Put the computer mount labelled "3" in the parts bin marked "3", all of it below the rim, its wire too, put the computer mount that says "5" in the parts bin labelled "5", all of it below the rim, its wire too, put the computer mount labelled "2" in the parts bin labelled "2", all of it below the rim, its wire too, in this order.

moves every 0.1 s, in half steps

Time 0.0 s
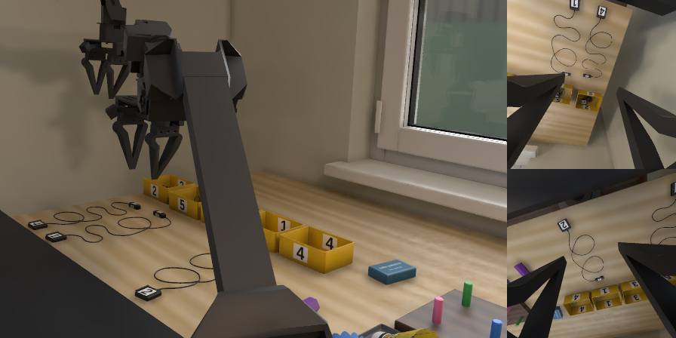C514 R460556468500600498433501574066 L424534547498600499434499575066

R498472501505500501500 L501488502502500496500
hold
R499472503
R499476503
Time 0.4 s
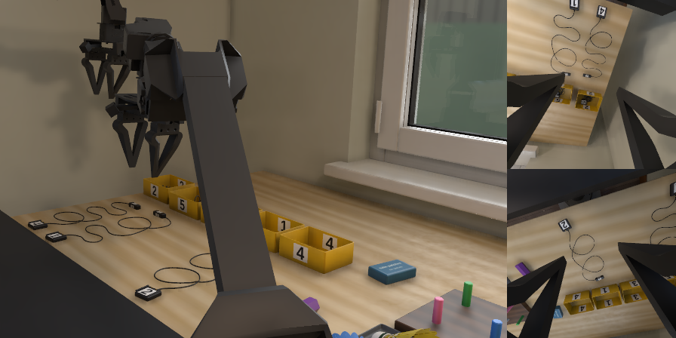C514 R460555468500600498433501574066 L424534547498600499434499575066

hold
hold
hold
hold
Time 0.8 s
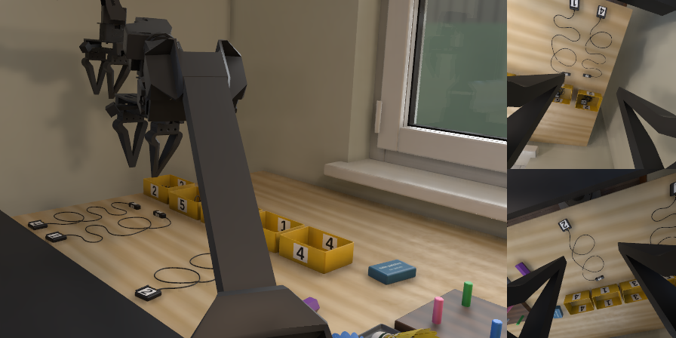C514 R460555468500600498433501574066 L424534547498600499434499575066

hold
hold
hold
hold
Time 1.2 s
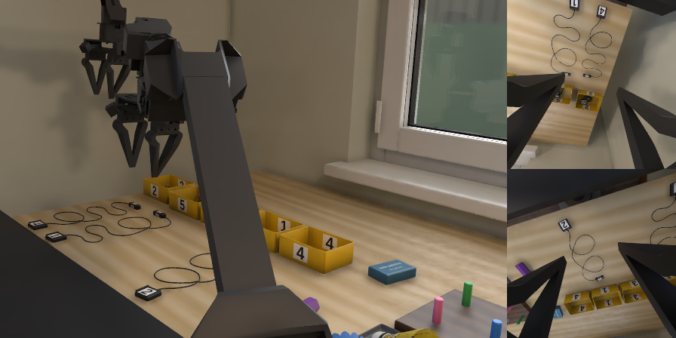C514 R460555468500600498433501574066 L424534547498600499434499575066

hold
hold
hold
hold
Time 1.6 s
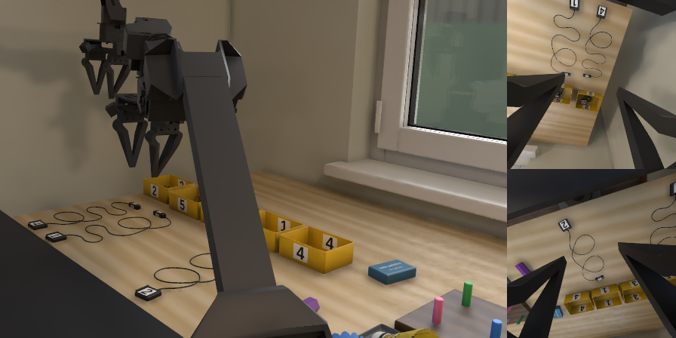C514 R460555468500600498433501574066 L424534547498600499434499575066

hold
hold
hold
hold
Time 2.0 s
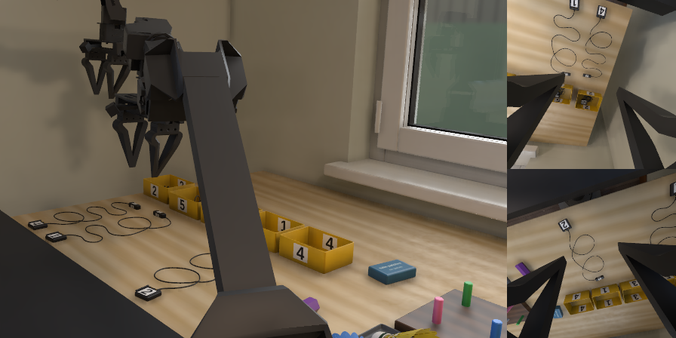C514 R460555468500600498433501574066 L424534547498600499434499575066

hold
hold
hold
hold
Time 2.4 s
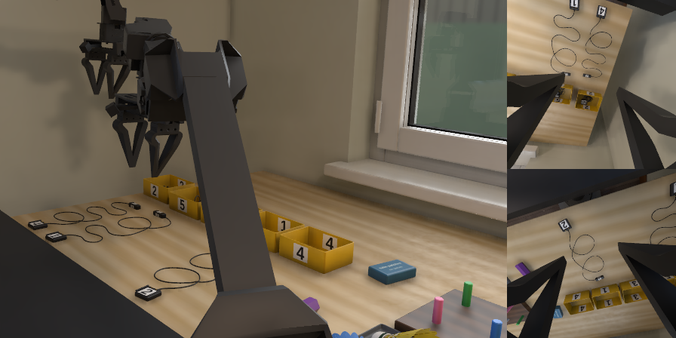C514 R460555468500600498433501574066 L424534547498600499434499575066

hold
hold
hold
R513482502510494501500 L516498500
R529486502514488501500 L533512502
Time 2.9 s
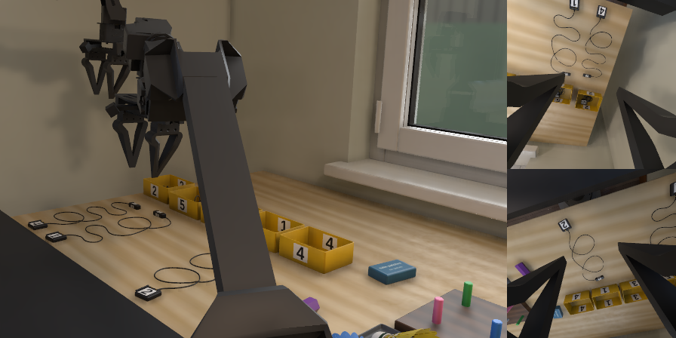C514 R460556468500600499433501574066 L424535547498600499434499575066

R552484498522478501500 L560538507
R574474496529472502500 L581558513501500495497
R588476493533466502500 L601570518
R592482491535464501500 L610574519503500494496
